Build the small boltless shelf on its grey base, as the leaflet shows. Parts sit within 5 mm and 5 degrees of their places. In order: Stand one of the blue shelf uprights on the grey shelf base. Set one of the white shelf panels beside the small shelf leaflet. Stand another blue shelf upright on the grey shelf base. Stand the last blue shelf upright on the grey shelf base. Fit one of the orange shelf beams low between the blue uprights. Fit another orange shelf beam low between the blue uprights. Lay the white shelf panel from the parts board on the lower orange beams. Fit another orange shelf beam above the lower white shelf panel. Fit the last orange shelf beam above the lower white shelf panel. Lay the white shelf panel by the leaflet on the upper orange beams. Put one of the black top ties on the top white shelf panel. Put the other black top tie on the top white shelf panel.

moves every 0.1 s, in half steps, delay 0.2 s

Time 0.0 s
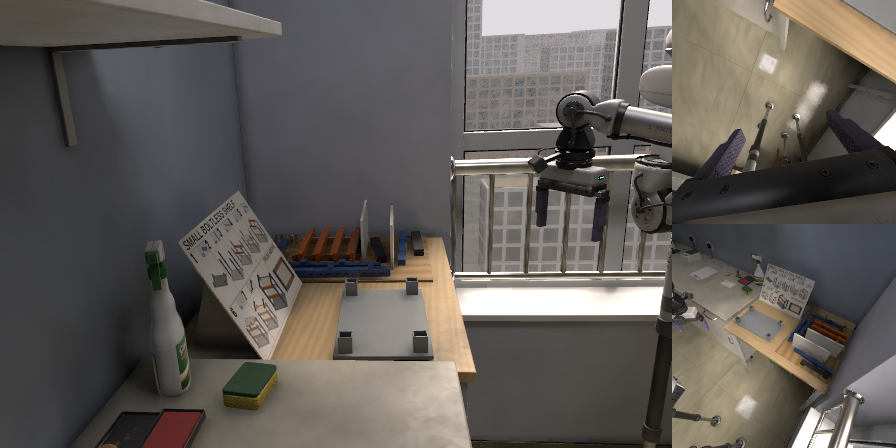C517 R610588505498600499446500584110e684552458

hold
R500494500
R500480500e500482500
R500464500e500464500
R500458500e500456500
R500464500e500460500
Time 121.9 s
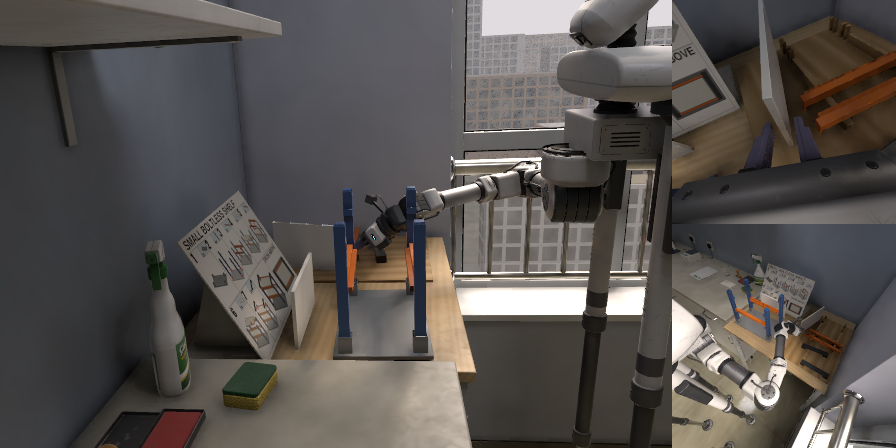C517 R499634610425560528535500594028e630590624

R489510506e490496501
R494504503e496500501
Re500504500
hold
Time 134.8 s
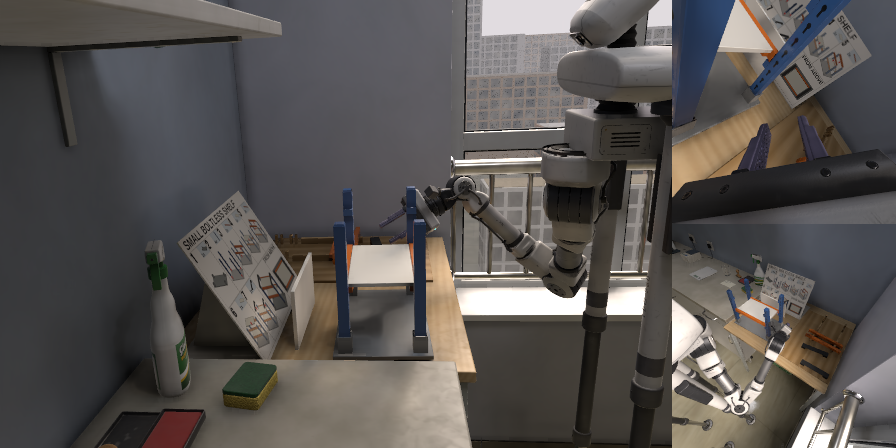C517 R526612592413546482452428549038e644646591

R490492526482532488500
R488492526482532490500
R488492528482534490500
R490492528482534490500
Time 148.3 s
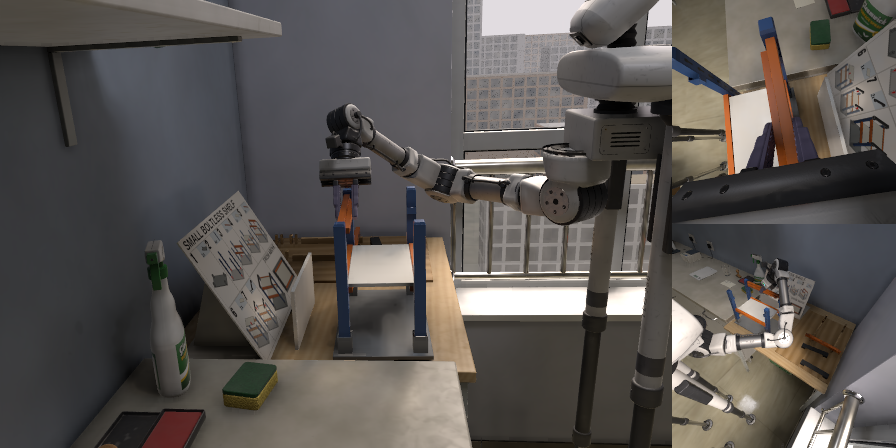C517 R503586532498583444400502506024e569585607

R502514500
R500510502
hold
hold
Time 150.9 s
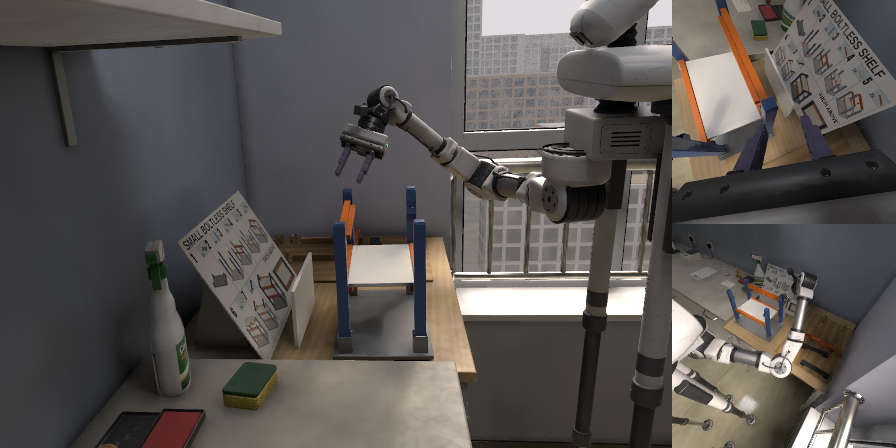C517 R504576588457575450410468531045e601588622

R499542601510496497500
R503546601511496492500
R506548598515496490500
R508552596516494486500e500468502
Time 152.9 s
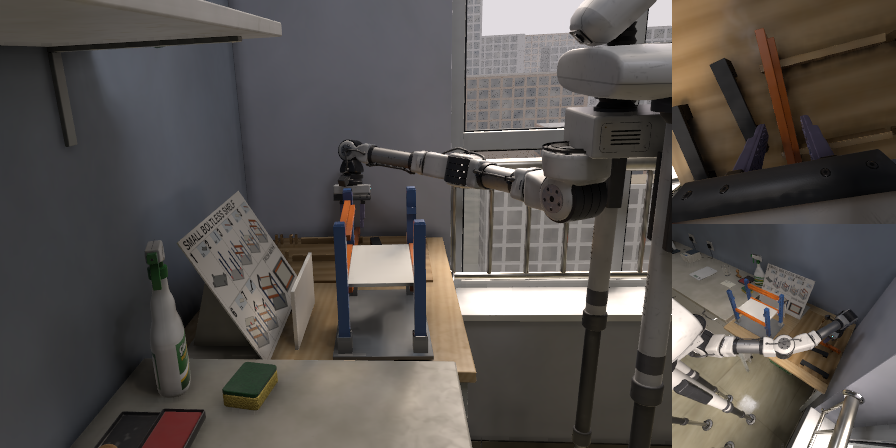C517 R507627655499598480400501510045e583578616

R499522496
R499544492
R499556490
R497552490
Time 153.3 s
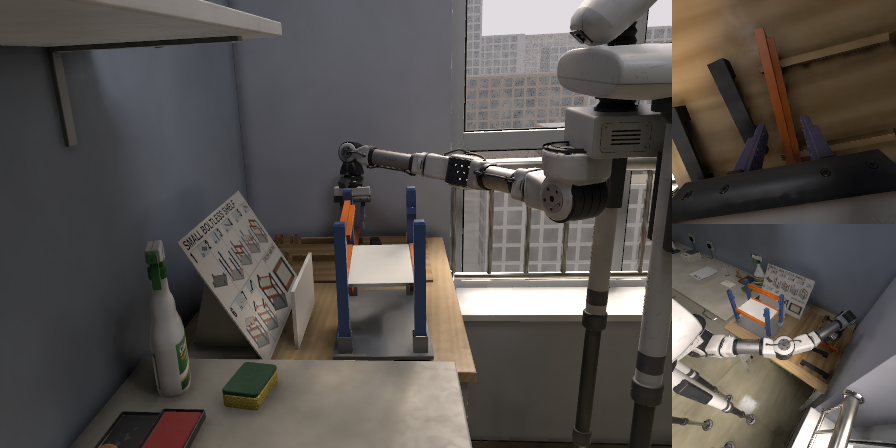C517 R507631654499598480401501510045e584580616

R499540492
R499524494
R501512496
hold
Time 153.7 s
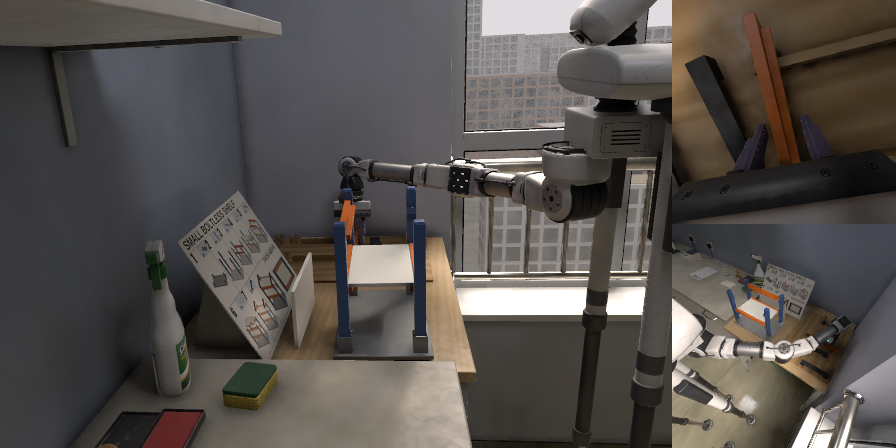C517 R507640652499598480400501510045e585585616

R500500500
R500500500500498500469
hold
hold
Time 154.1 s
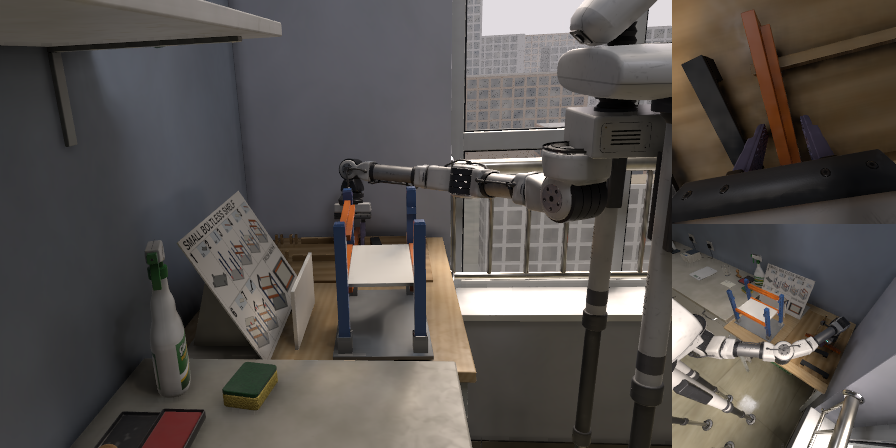C517 R507641652499598480400501509045e585586616

hold
hold
hold
R500498500
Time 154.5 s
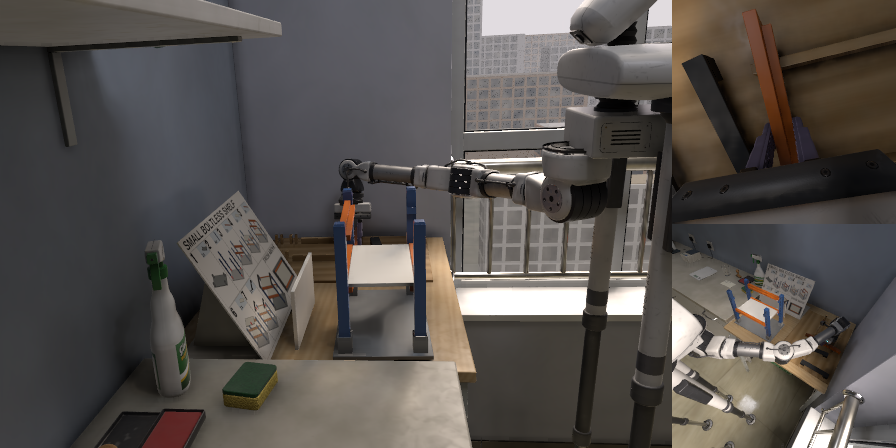C517 R507641652499598480400501509024e585585616

R500494500
R500484500
R500470500
R500458500
R500456500
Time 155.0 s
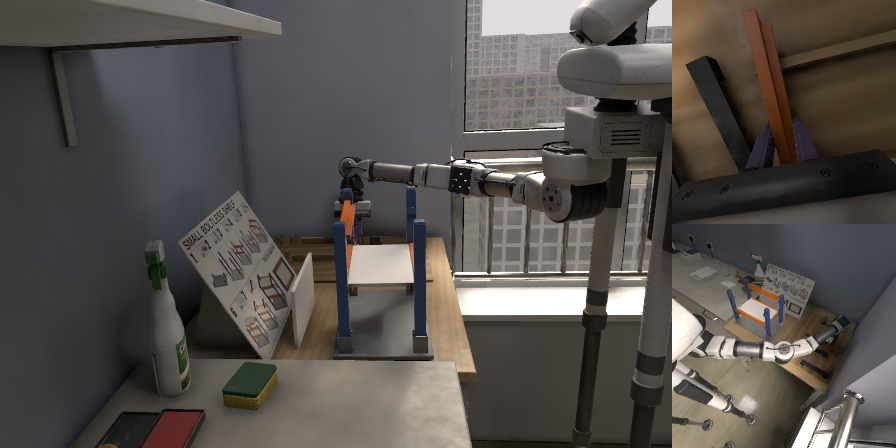C517 R507637652499598480400501509024e585584617

R500460500
R500476500
hold
hold
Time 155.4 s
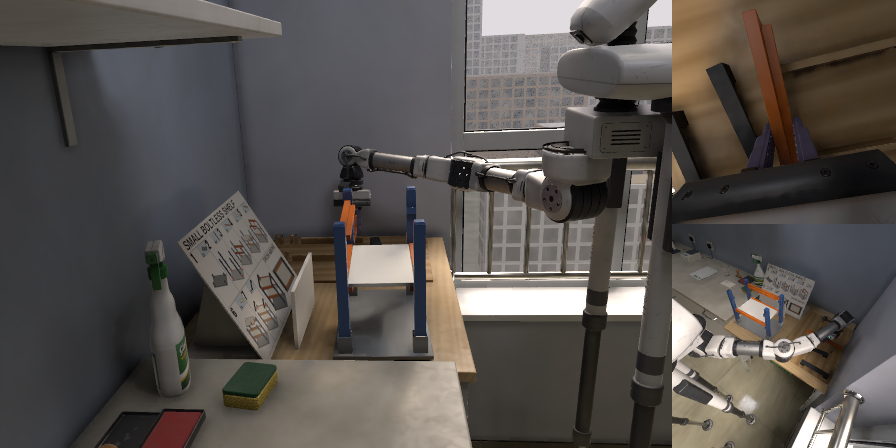C517 R507630652499598480400501509024e585580617

hold
R500476500
R500452498
R499438494498502502500
R498436486499502506500
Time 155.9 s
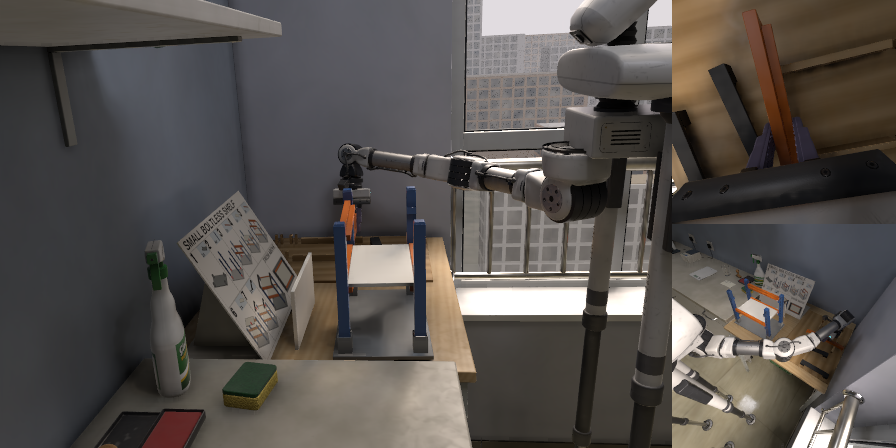C517 R507625652499598480400501509024e585577617

R495426466497504519500
R494416444494504531500
R496412434493506535500
R495414426491504536500
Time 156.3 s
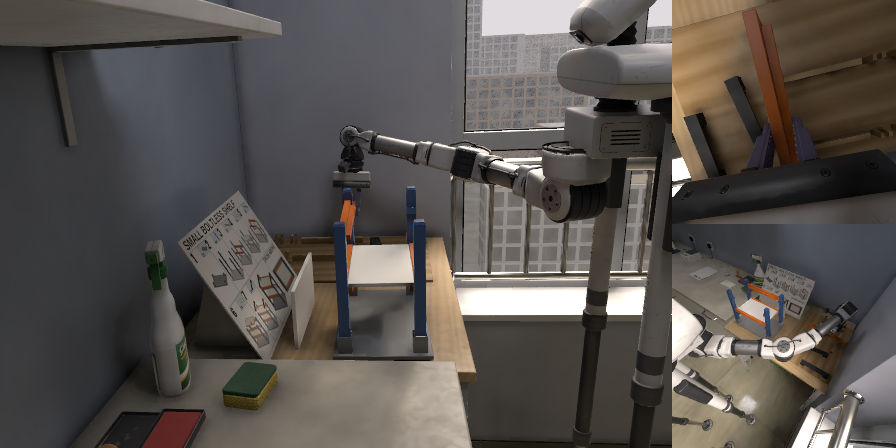C517 R506611647489597479401491512024e595574620

R494420420491502534500
R498424415490502532500
R501428413490500528500
R505432410489496524500
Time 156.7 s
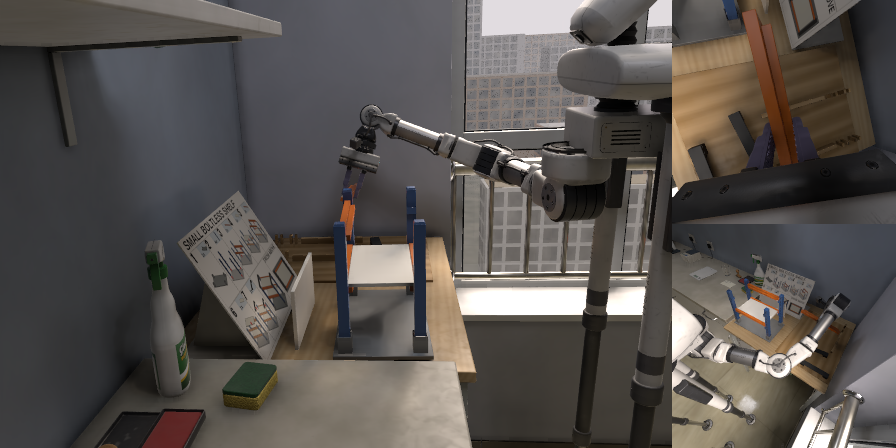C517 R505594630464590475407467515024e609577624

R507436406491494520500
R508440404492492515500
R512446403493490509500
R516452401495488505500
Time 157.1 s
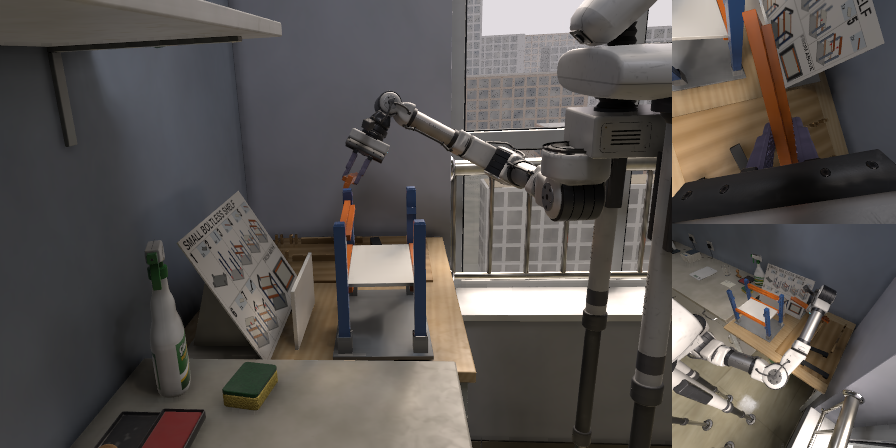C517 R506580610451581469413453515024e614578624

R520458398498488498500
R521464398499490494500
R525470397498490488500
R531474396500490484500
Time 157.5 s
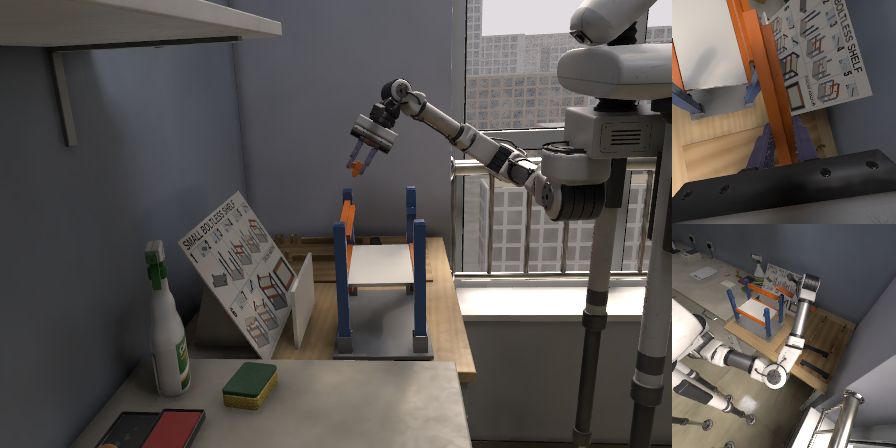C517 R510570589452579463413452510024e612573624

R536480398501494480500
R540484399504496475500
R544490403506498473500
R549494404510500472500
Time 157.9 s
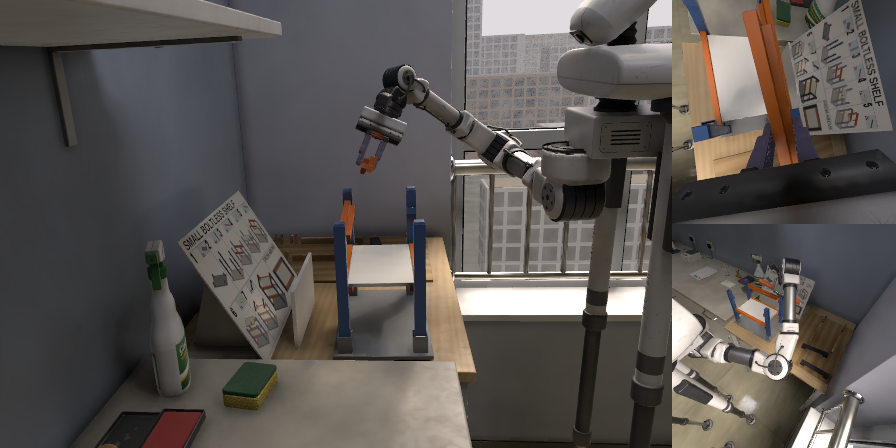C517 R518564564467586462406466505024e606563622

R553498407514502472500
R557500409518504469500
R556504413518506471500
R551510422516506473500
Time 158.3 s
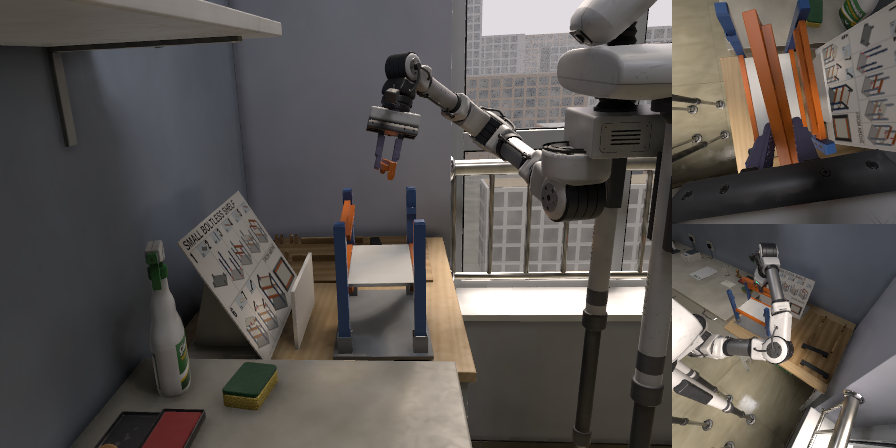C517 R530564543486595472401487504024e598547616

R533518451510504482500
R515526478505500493500
R503532495
R500534500
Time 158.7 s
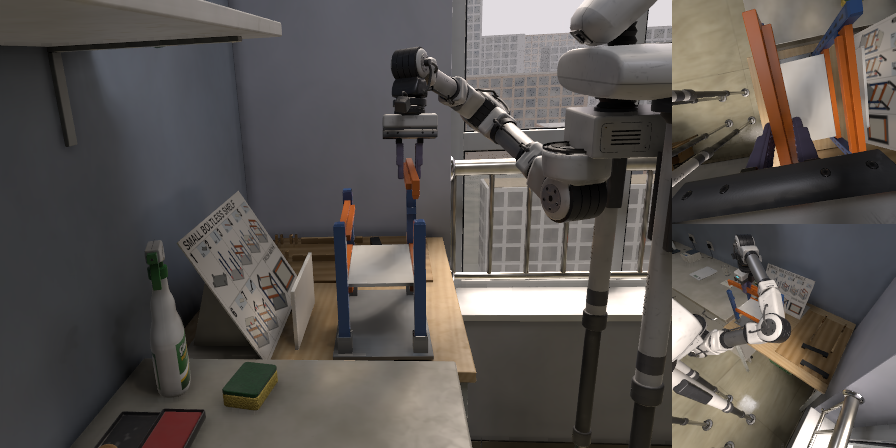C517 R537567532498598481400499507024e592539611

R500520500
R500506500
hold
hold
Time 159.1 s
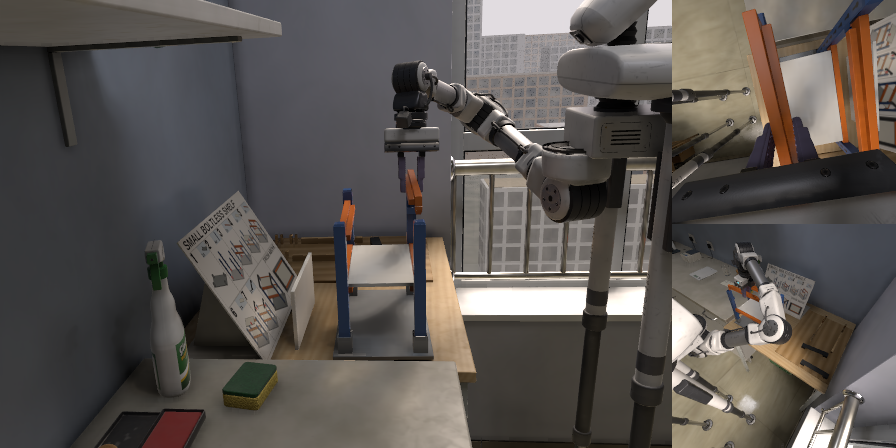C517 R537572532498598481400499506024e592541612

R498504500500500502500
R498510500501500504500
R500516500
R500522500
R500530500
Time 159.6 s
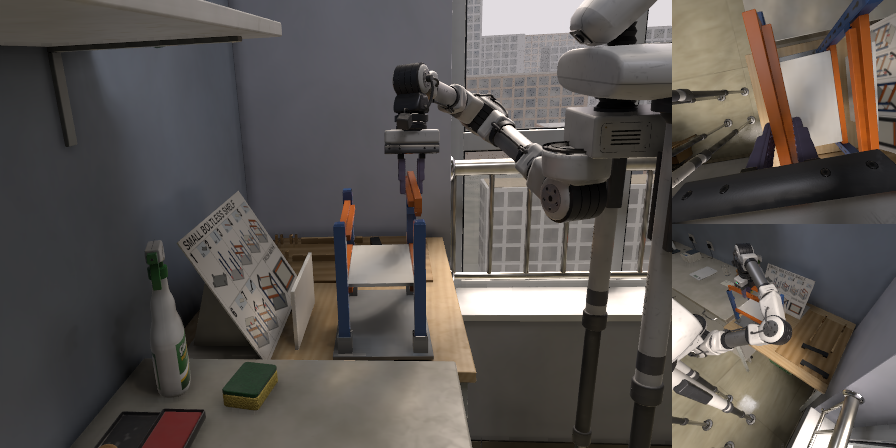C517 R537574532496598482400497506024e593542612

R500534500
R500534500
R500530500
R500524500
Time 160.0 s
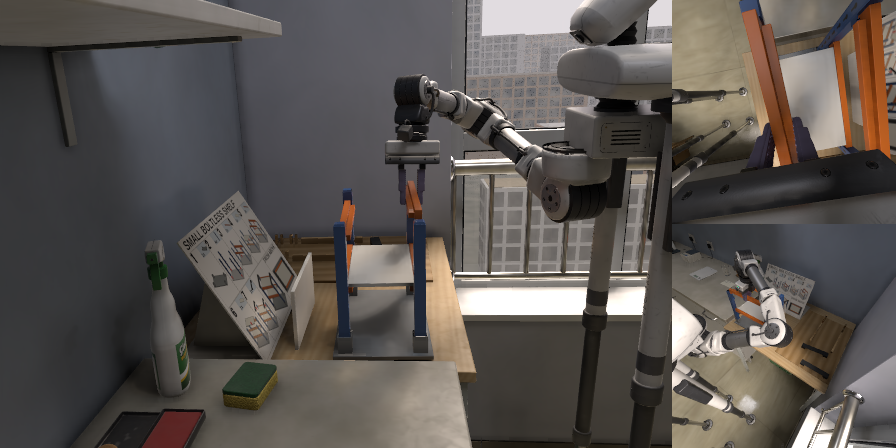C517 R537581532496598482400497506024e593545613

R500518500
R500512500
R500512500
R502514500
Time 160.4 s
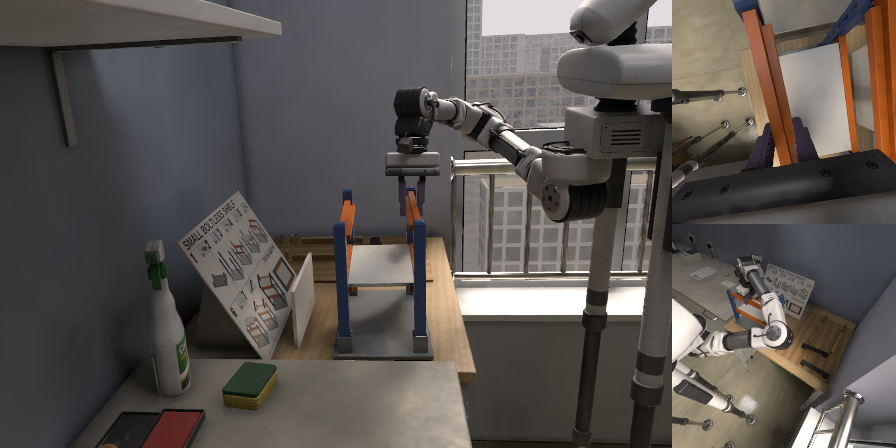C517 R537586532496598482400497506024e593547614

R502516500
R500514500
R500510500
hold
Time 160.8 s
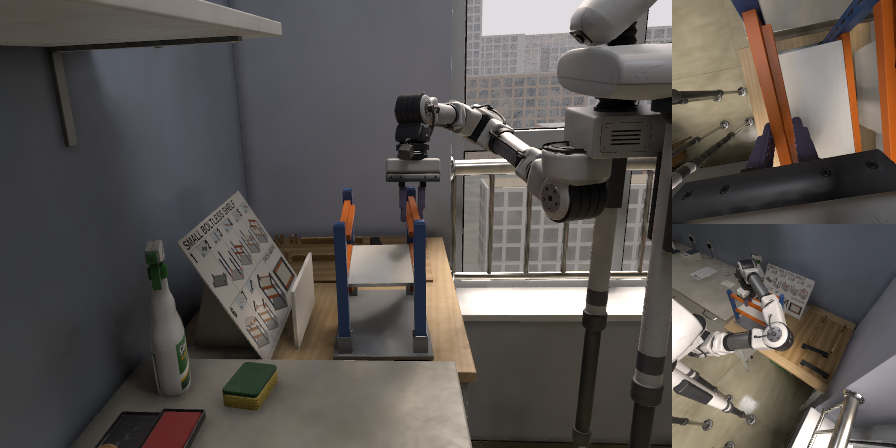C517 R537589532496598482400497506024e593549615

hold
hold
R500506500500500500515
hold
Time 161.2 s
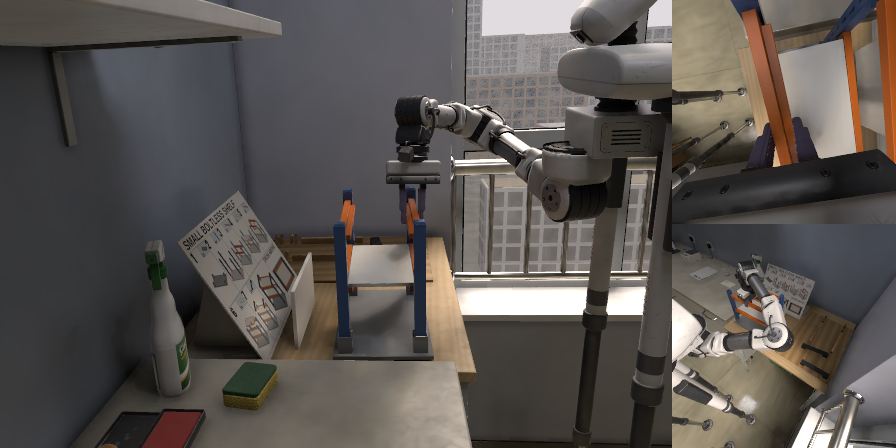C517 R538589532496598481400497506024e593549615

hold
hold
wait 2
R500488500
R500466500
